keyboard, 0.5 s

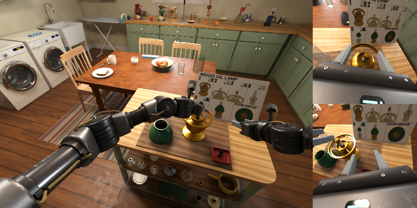R 374 476 427, -8 57 82, 100 0 10, 50. L 206 483 553, 52 53 68, 79 0 -61, 73. Camera 726, 0 65 76, 100 0 0

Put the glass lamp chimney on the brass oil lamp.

L> a99 f24 w54 q9 z2
